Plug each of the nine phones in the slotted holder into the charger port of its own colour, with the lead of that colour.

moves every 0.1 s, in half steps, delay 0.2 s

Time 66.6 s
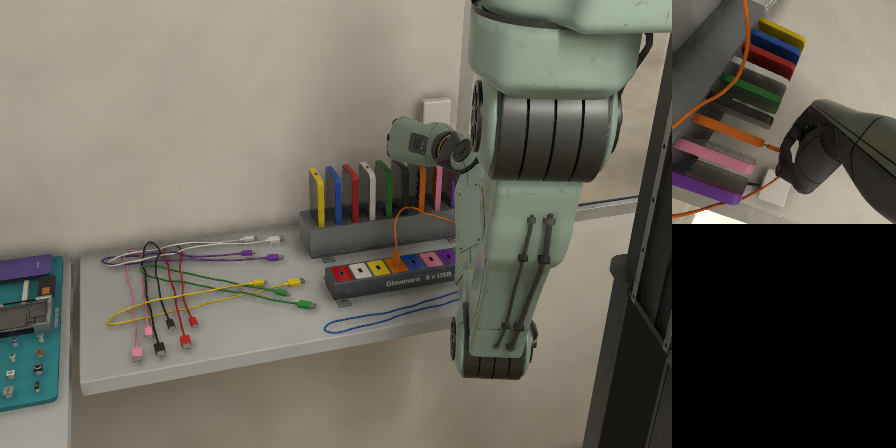C528 R538642597521525595403491524000t521550629i525563631m508554575r486551567e551657457

R502494504485498502500t504517489i504483488r500501498
R502498504487500502500t503515491i503485490m500500499
R500498503493500502500m500500502r500500501
Rm500499502
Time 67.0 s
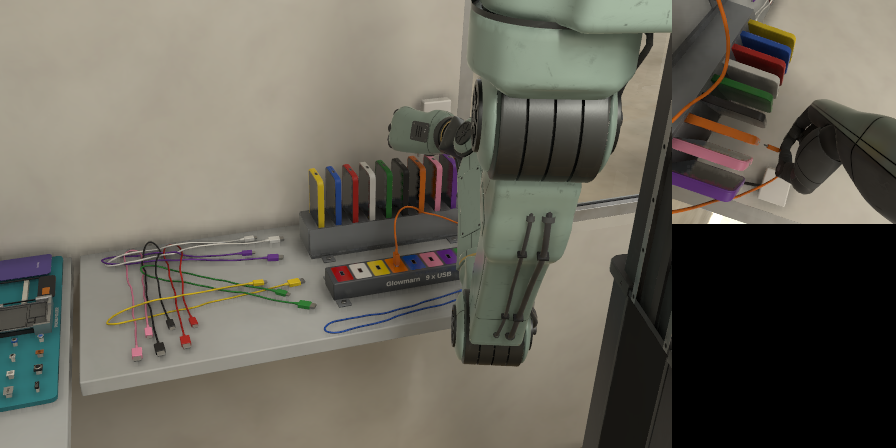C528 R538641597520534592403492524000t521549629i525563631m508555573r486552566e551655462

Rm500499502
hold
hold
R500502497506500500500
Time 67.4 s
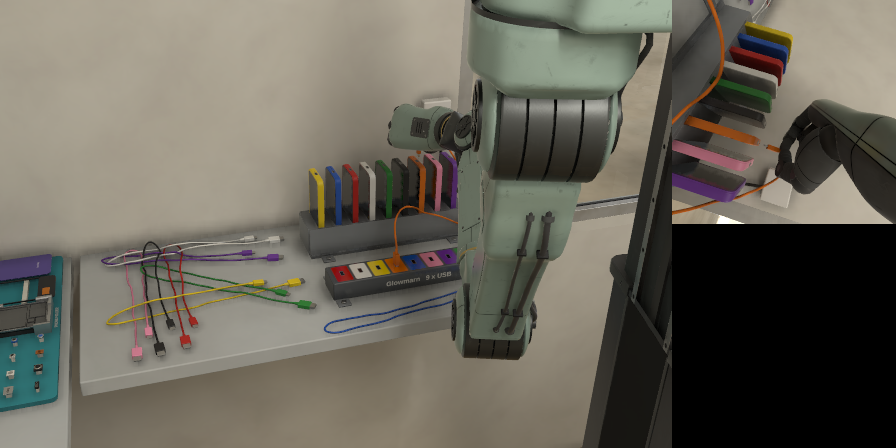C528 R538640598519537591403492524000t522549629i526563632m508554575r486552567e552654463

R500502494514498499500
R500502492517498499500
R500502492515500498500r500499501
R498502496510500498500
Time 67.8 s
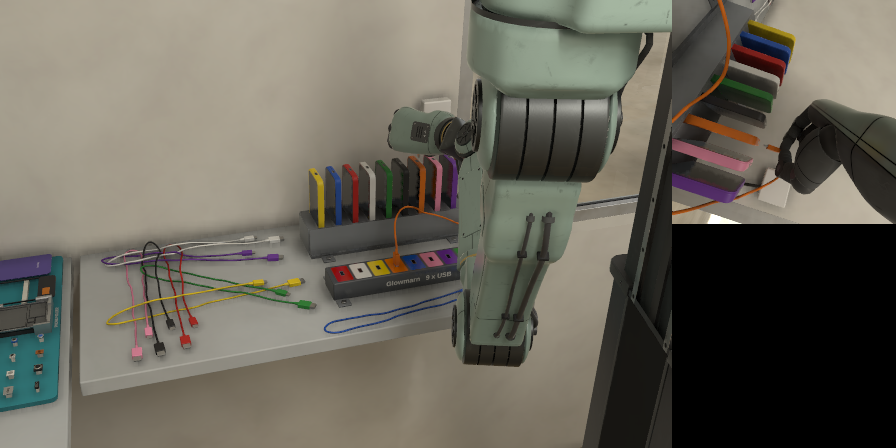C528 R538641597519531593403491523000t522549629i526563632m508554575r486552567e551655461

hold
R500500500
hold
hold
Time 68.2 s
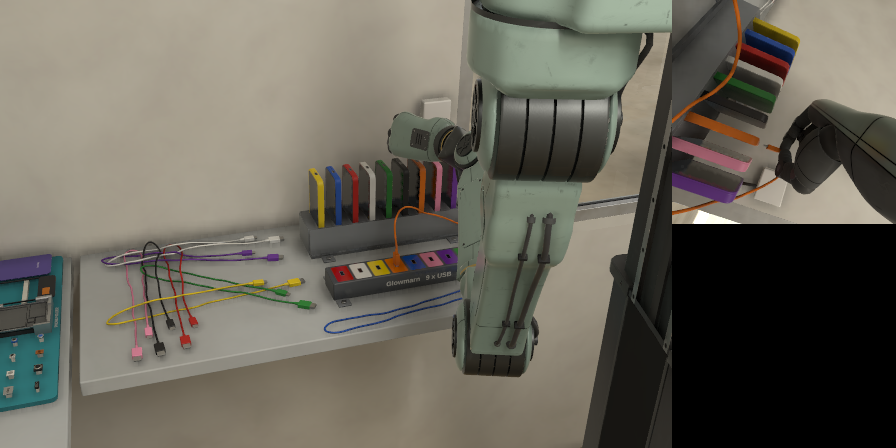C528 R538641596519525595403490522000t522549629i526563632m508554575r486551567e551657458

hold
R501504499497498500500
R503510497496498502500
R501510499
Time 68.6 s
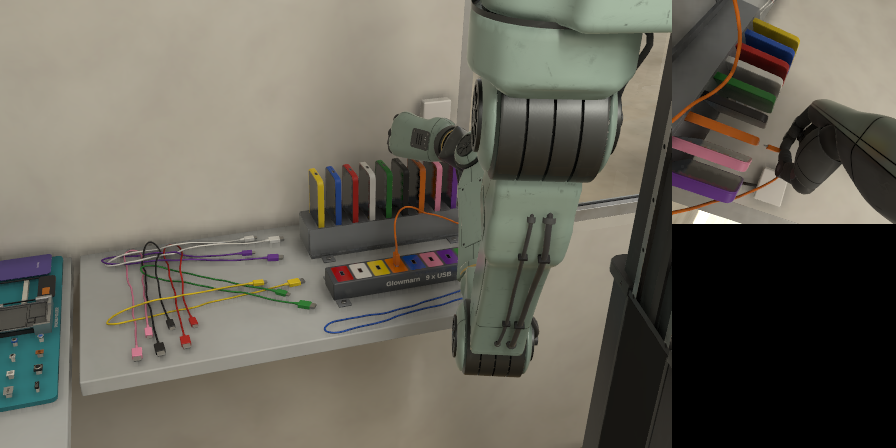C528 R538641596519526595403490522000t522549629i526563632m508554575r486551567e551657458

R499510499
R499508499
R500508500
R500512500t503518488i503482487m500500501
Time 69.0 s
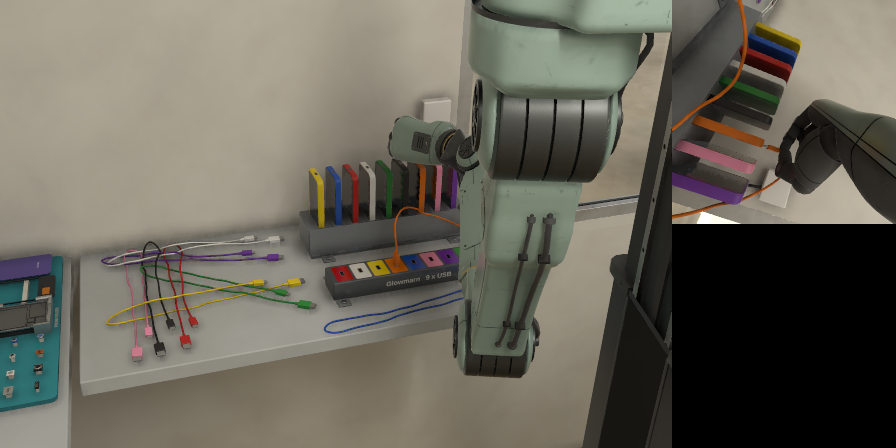C528 R538643596518527595403490521000t522549629i526563632m508554575r486551567e551657457

R500514500t504521486i504480485
Rt505523484i505477482
Rt506526481i506475479
Rt506528479i507473477
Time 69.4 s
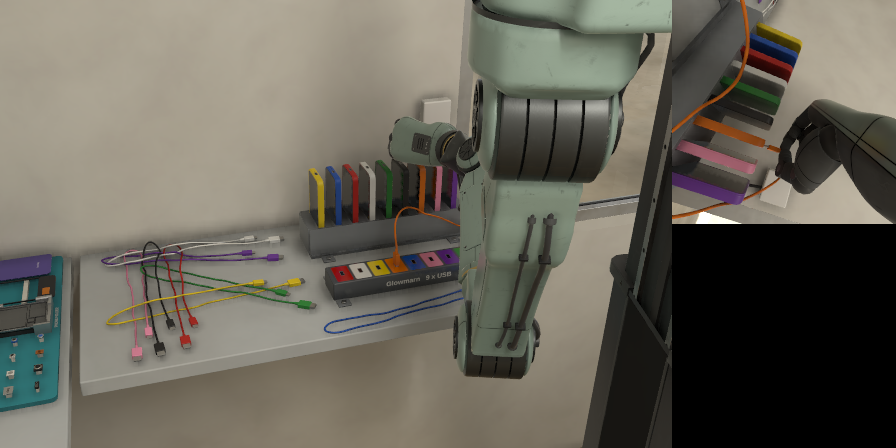C528 R538643596518527595403490521000t522549629i525563632m508554576r486551567e551657457

Rt506529478i507472476
hold
hold
R500502500
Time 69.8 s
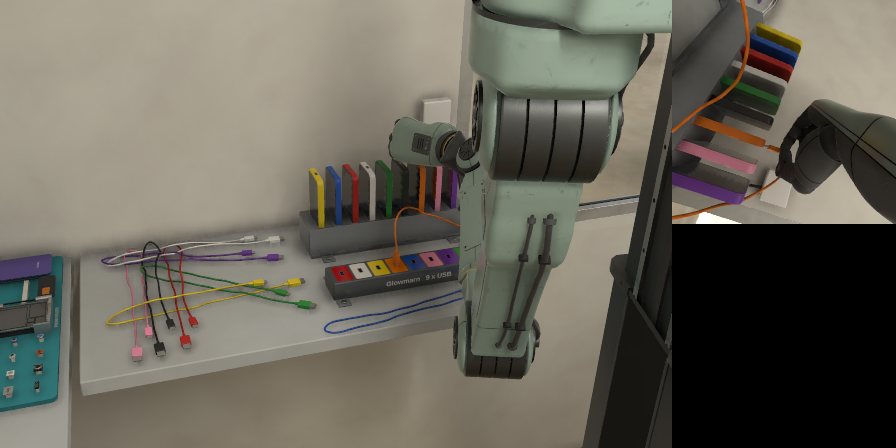C528 R538643596518527595403490521000t521550629i525563631m508554576r486551567e551657457

R500490500
R500486503497500500500
R500482506493500502500t506528479i507473477
R500488506487500502500t505524483i506476481m500501498r500501498
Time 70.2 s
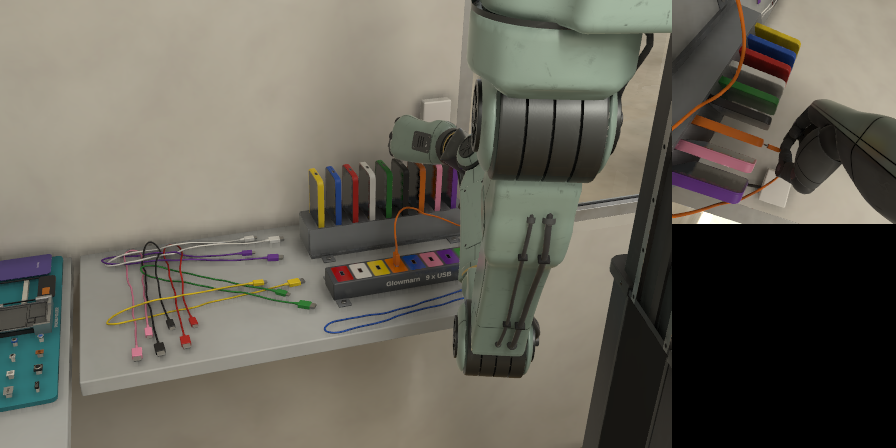C528 R538642596518528594403490521000t522550629i525563631m508554576r486551567e552657457

R500496506483500501500t504521486i505479484m500501497
R500500506489500501500t504517489i504483488r500501498
R500500503t503514491i503485490m500500499
Rm500500501r500500501
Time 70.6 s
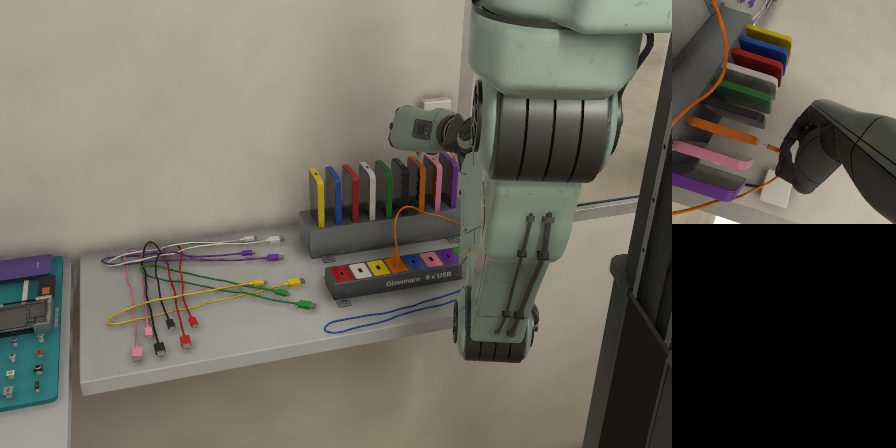C528 R538640597518537591403491522000t521550629i525563632m508555574r486552566e552654462

Rt503515491
Rm500500502
hold
Rm500499501
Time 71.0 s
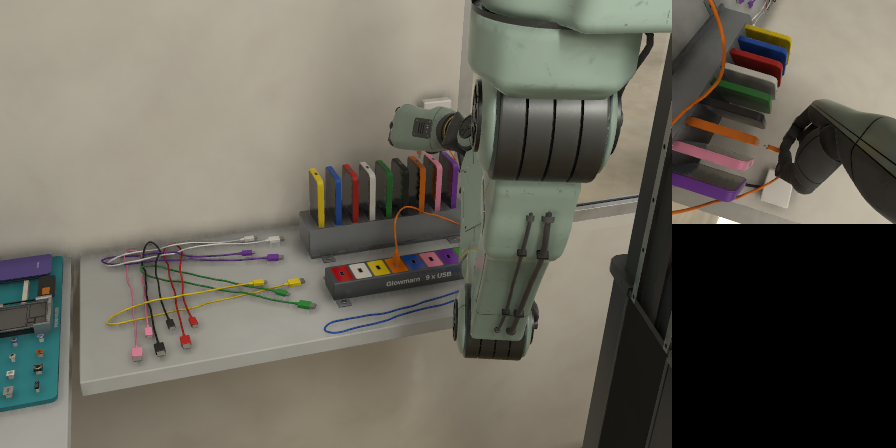C528 R538641597518537591403491522000t522549629i526563632m508555574r486552566e552654463

R499500499506500500500
R498500496511502497500
R497502495514504496500r500499501
R497502495514504496500
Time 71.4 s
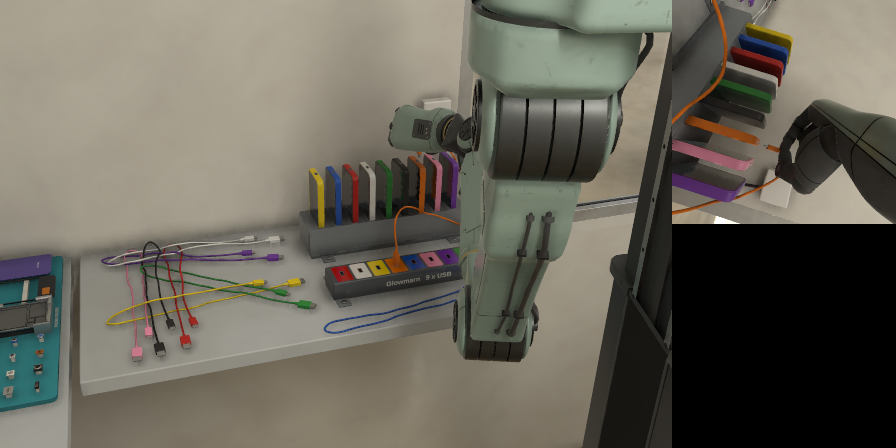C528 R538641597518535592403491522000t522549629i526563632m508554575r486552567e552654462

hold
hold
R500500500
hold
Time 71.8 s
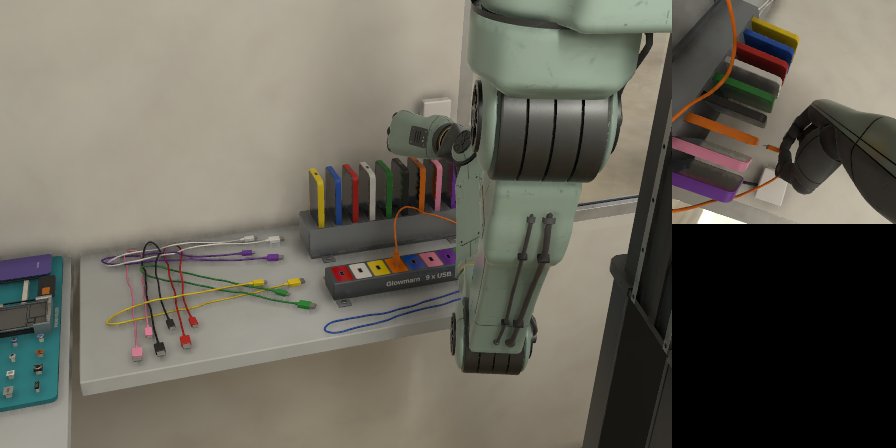C528 R538640597521527594403491524000t522549629i526563632m508554575r486552567e551656458

hold
R499506501501498501500
R500512503503496503500
R501512501
R500508500
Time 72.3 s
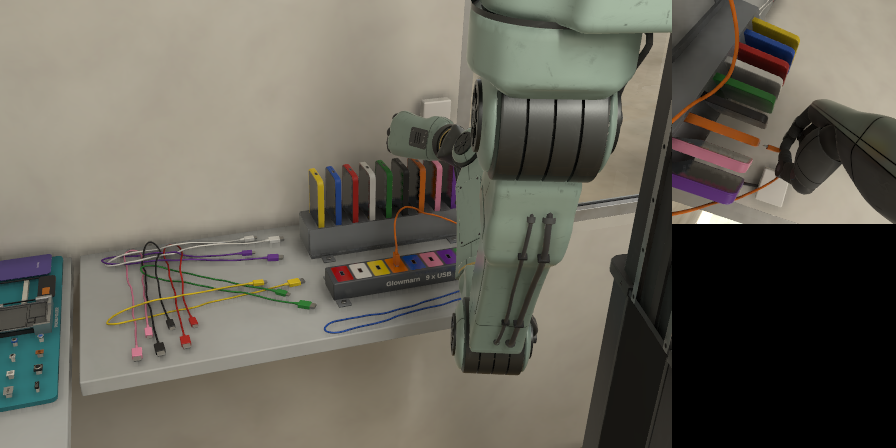C528 R538641597519527594403490523000t522549629i526563632m508554575r486551567e551656458

R500508500
R500508500
R500510500
R500512500499500501500t503518489i503482487
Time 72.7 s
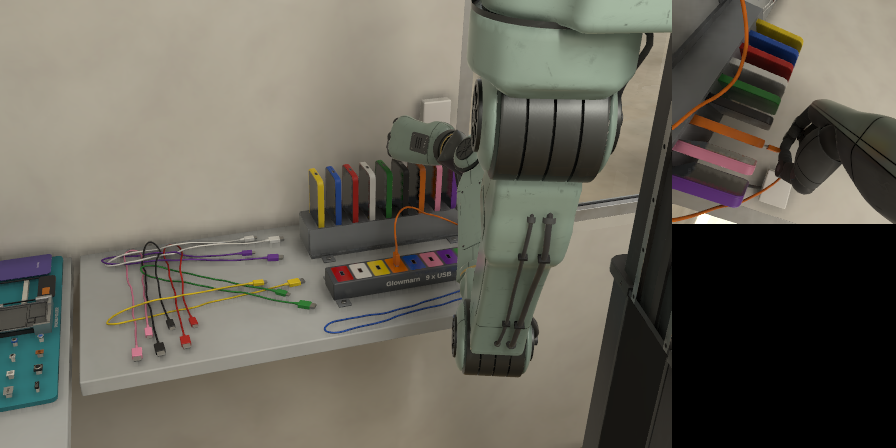C528 R538643597519526595403490522000t522549629i526563632m508554575r486551567e551657458

Rt504521486i504480484
Rt505523484i505477482
Rt506526481i506475479
Rt506528479i506473477
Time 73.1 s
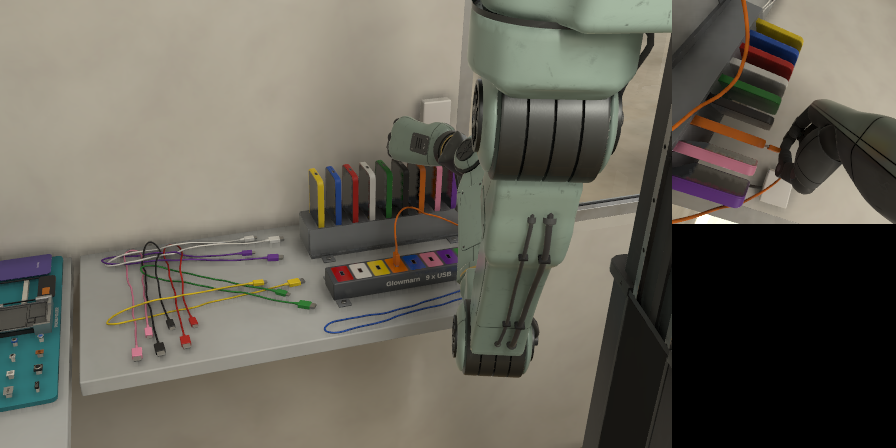C528 R538643597519526595403489522000t522549629i525563632m508554575r486551567e551657457

R499510499t506529478i507472476
hold
hold
R500500500
R500490500
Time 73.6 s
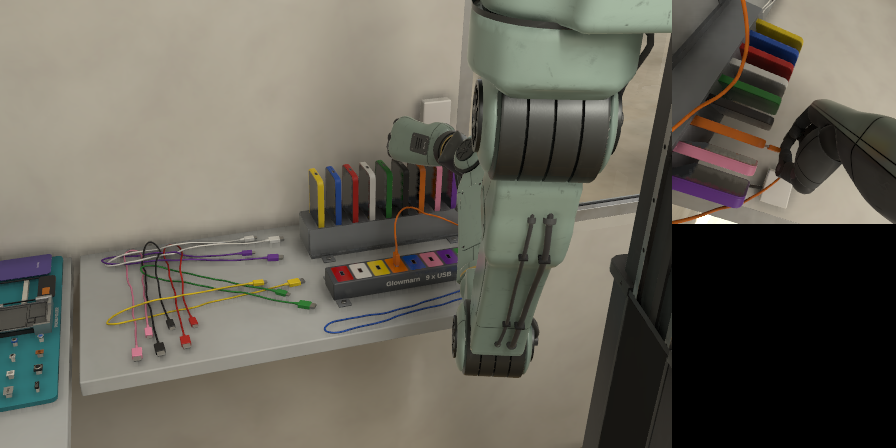C528 R538643597519526595403489522000t521550629i525563632m508554575r486551567e551657457

R500486503496500502500
R500482503493500502500t505526481i506475479r500501499
R501486501487500502500t505523485i505478483m500501498r500501498
R504494501482500502500t504519488i504481486m500501497r500501497
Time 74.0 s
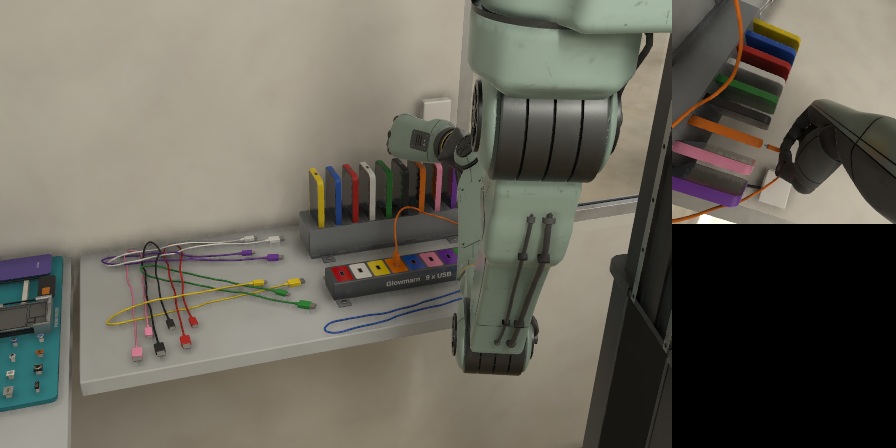C528 R538642597518528594403489522000t522550629i525563631m508554575r486551567e551656459

Rt503515491i503485490m500501498r500501498
Rm500500501r500500501
Rt503515491
hold
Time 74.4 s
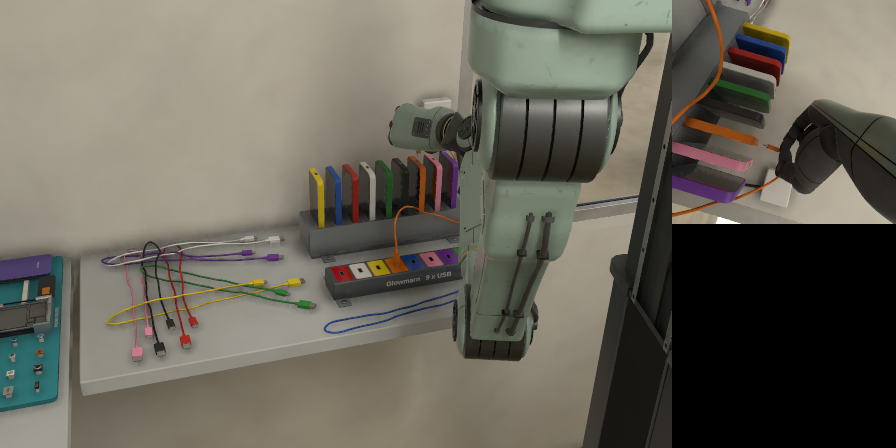C528 R538640598518537591403490523000t522549629i525563632m508555573r486552565e552654463

hold
Rm500499501
hold
R499500499506500500500
R497502495511500497500r500499501
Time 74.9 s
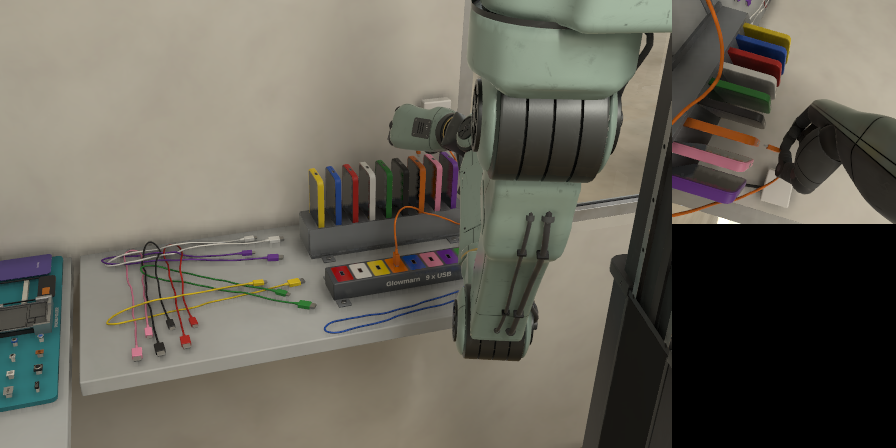C528 R538641598518537591403490523000t522549629i525563632m508555575r486553567e552654463

R497502492512500495500
R498502493514500496500
R500502497510500498500
R501502499
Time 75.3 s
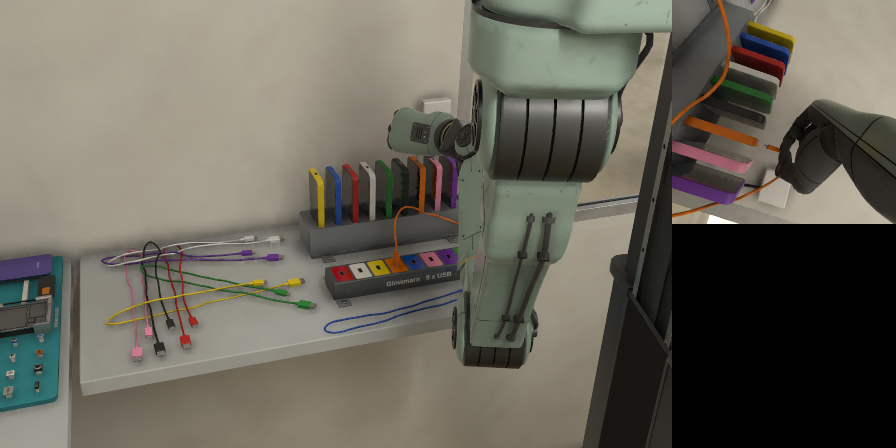C528 R538641597518531593403490522000t522549629i525563632m508554575r486552567e551656460

hold
hold
hold
R501506496
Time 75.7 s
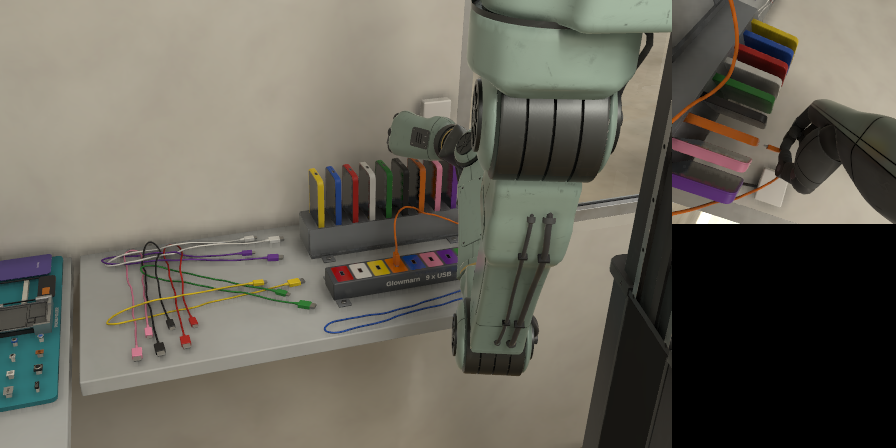C528 R538641596519527595403490522000t522549629i525563632m508554575r486552568e551656458

R502510494
R501510496
R500510497
R499510499
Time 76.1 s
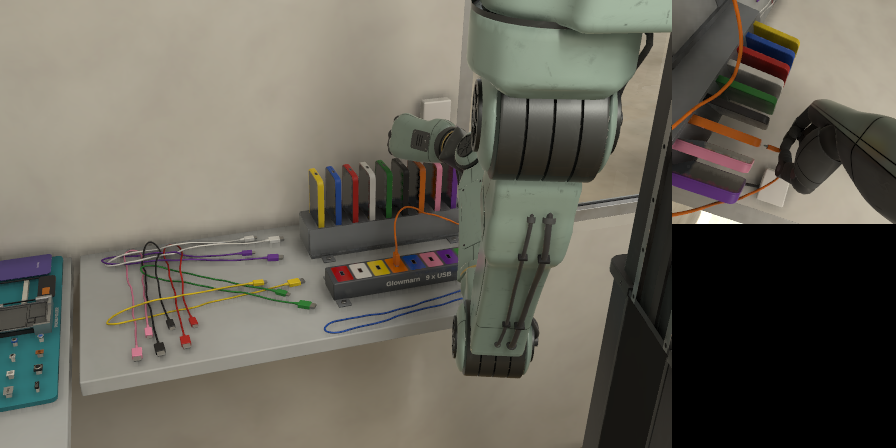C528 R538642596519527594403490522000t522549629i525563632m508554575r486552568e551657457

R500508500
R500510500t504518488i504482487
R500514500t504521486i504480484
Rt505523484i505477482
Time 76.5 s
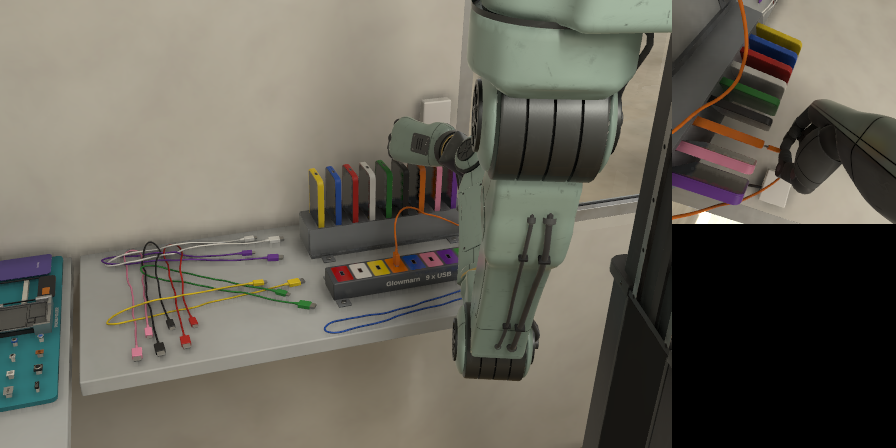C528 R538643595519526595403490522000t522549629i525563632m508554575r486552568e551657456

Rt506526481i506475479
Rt506528479i507473477
Rt506529477i507472475
Ri507472476
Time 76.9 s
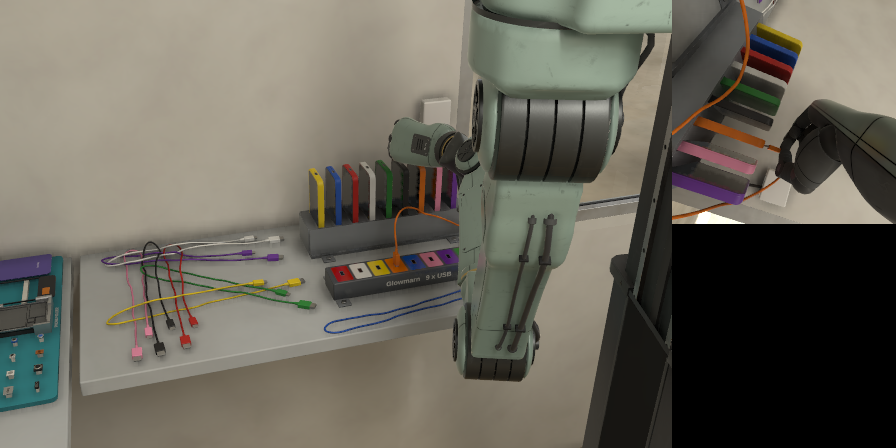C528 R538643595519526595403490522000t522550629i525563632m508554575r486552568e551657456

hold
R500510500
R500502500
R500492500
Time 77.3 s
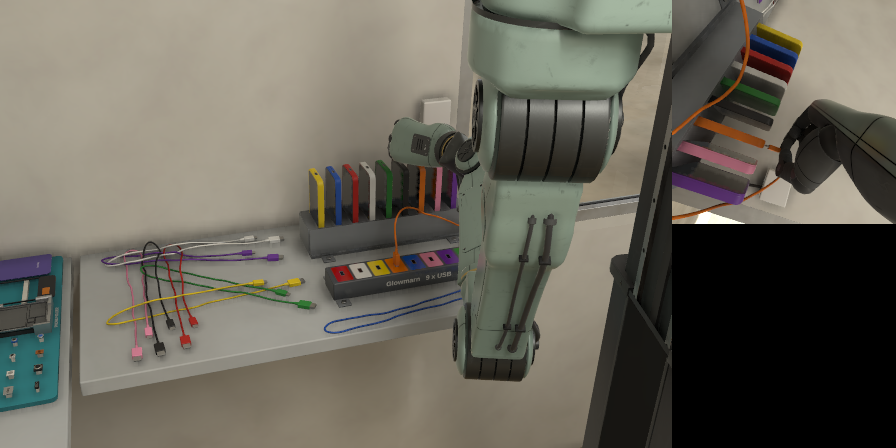C528 R538643595519526595403490522000t521550629i525563632m508554575r486552568e551657456

R499486504497500500500t506529478
R499482507493500502500t506528479i507473477
R500488508486500504500t505524483i506476481m500501499r500501498
R500494508482500502500t504521486i505479484m500501497r500501497
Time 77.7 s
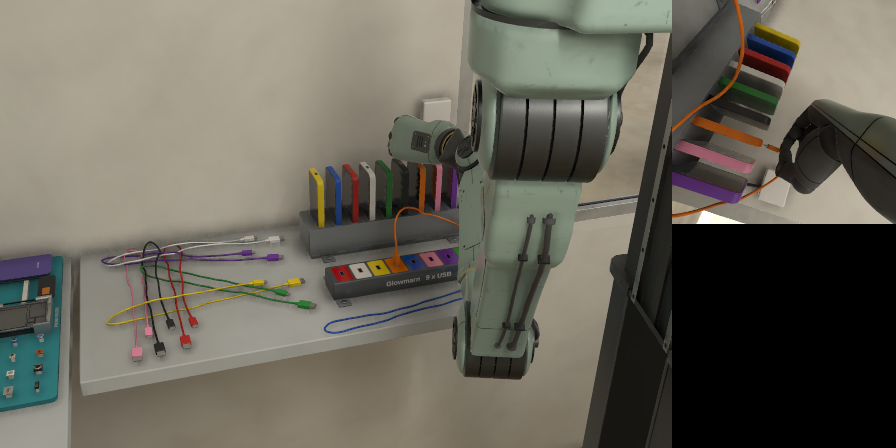C528 R538642596519528594403490522000t522550629i525563632m508554575r486552568e551657457

R502498507t504517489i504483487
R500500503t503514491i503485489m500500499r500501500
Rm500500501r500500501
Rt503515491m500500502
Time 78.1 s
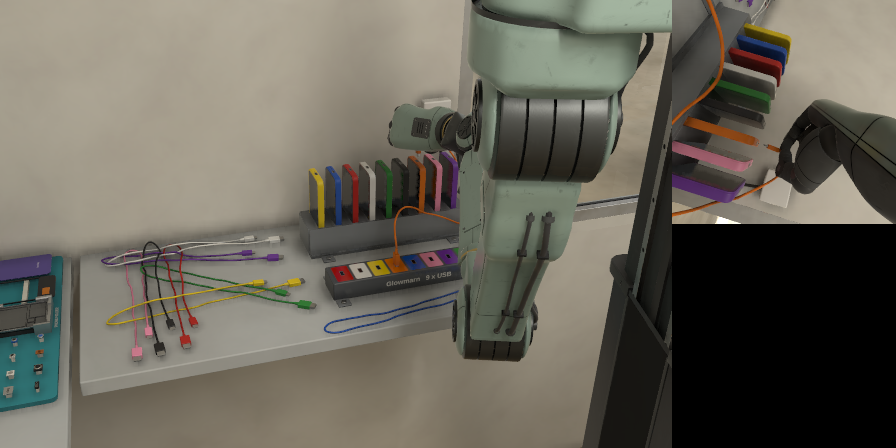C528 R538640597518537591403491523000t521550629i525563632m508555573r486552565e552654463

Rr500499501
hold
Rm500499501
R500500497507500501500
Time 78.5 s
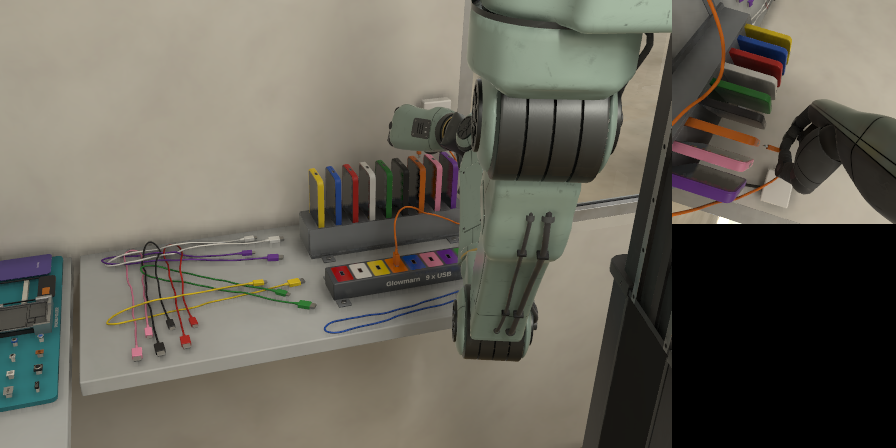C528 R538641597518537591403491523000t522549629i526563632m508555574r486552566e552654463

R500502494516500501500
R498502493520500499500
R500502494517500499500
R500502497510500498500
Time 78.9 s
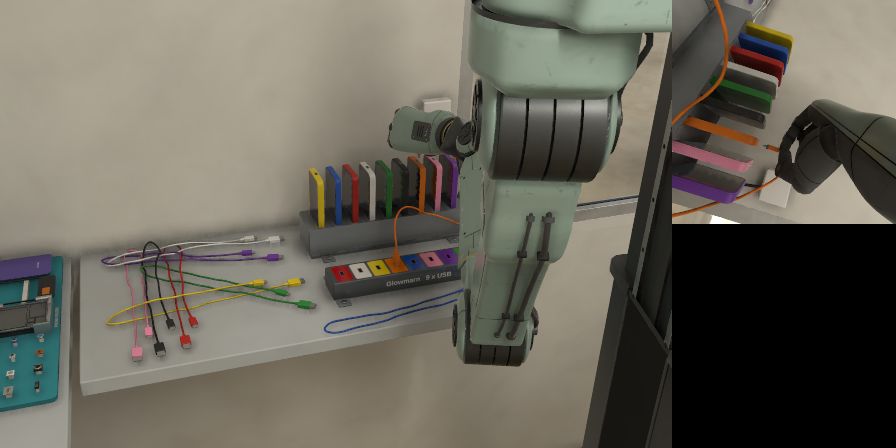C528 R538641597518532593403489523000t522549629i526563632m508554575r486552567e552655460

hold
hold
hold
R499502501501500501500
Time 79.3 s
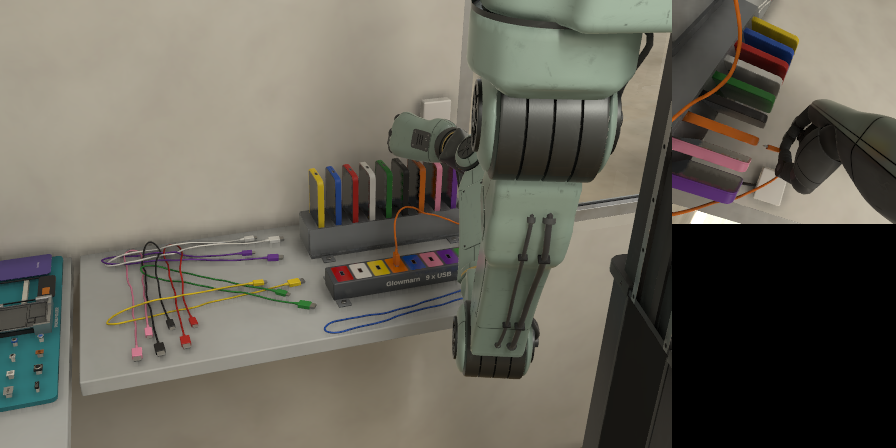C528 R538640596518524595403489522000t522549629i526563632m508554575r486552567e551657457

R497506503503500503500
R499508504503500503500
R500506503502500504500
R500508500
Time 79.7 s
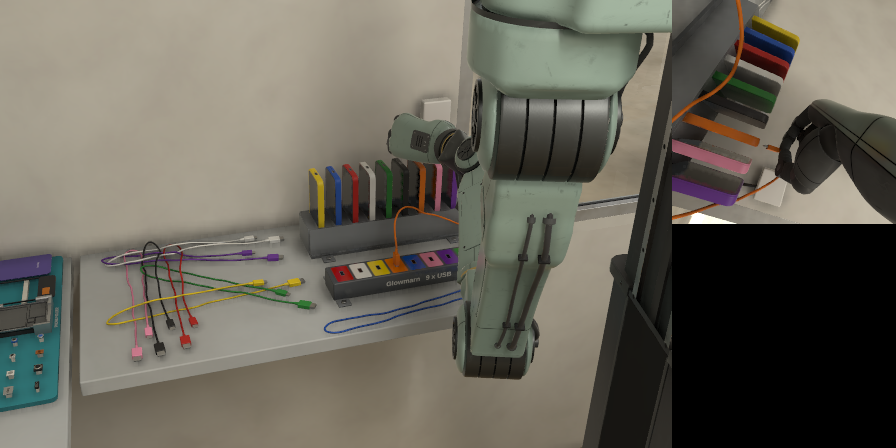C528 R538641597518523596403487521000t522549629i526563632m508554575r486552567e551657457

R500508500
R500508500
R499508499
R499510499t503516490i503483488
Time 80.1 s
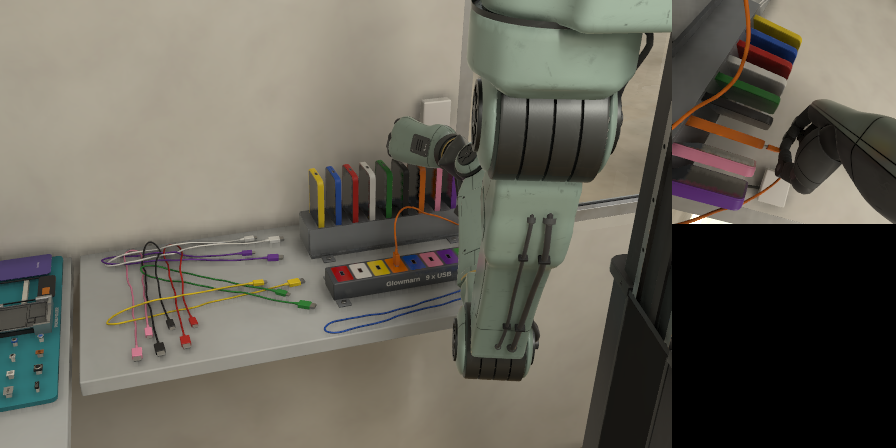C528 R538643597518523596403485521000t522549629i526563632m508554575r486552567e551657456

R500512500t504519488i504481486
R500512500t504522485i504478483
Rt505525483i506476481
Rt506527480i507474478
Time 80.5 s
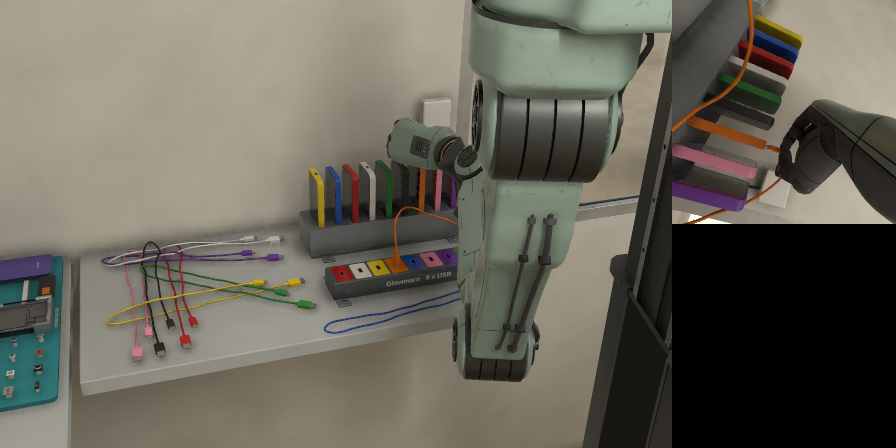C528 R538643597518522596403485521000t521549629i525563632m508554575r486552567e551657456

Rt506529478i507472476
hold
hold
R497516497
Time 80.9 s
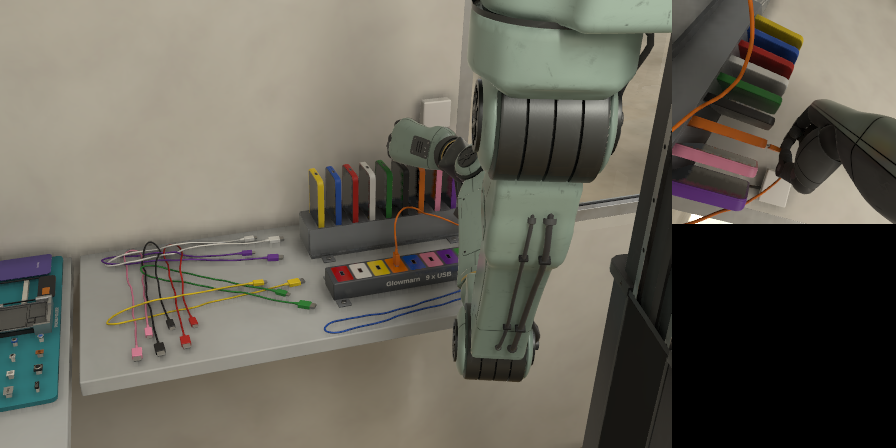C528 R538643597518522596403485521000t521550629i525563632m508554575r486552567e551657456

R497520497
R497522497
R496526499
R497526500
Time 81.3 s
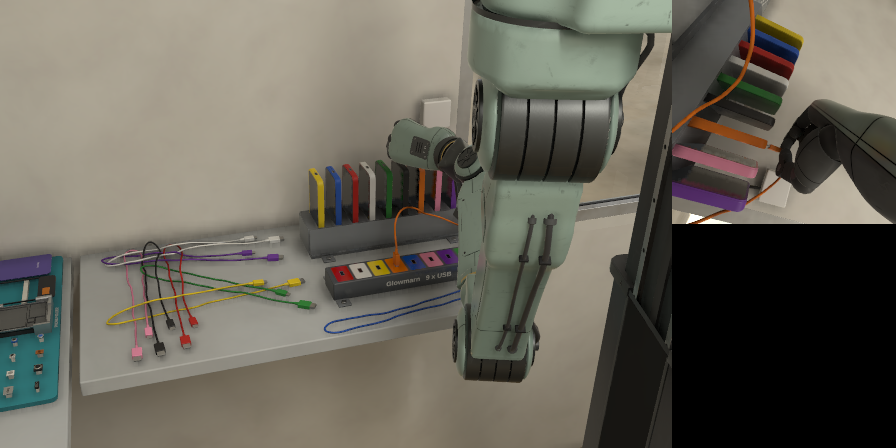C528 R538643597518522596403485521000t521550629i525563632m508554575r486552567e551657456

hold
hold
hold
R499510499499500499500
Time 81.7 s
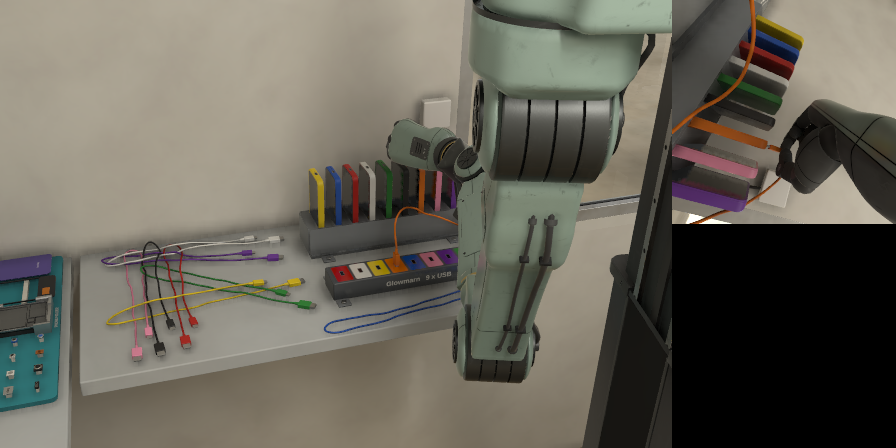C528 R537643597518522596403485521000t521550629i525563632m508554575r486552567e551657456

R500496500500500500500
R499490501499500501500
R501486501494500500500
R501484501487500502500t505526481i506474479m500501500
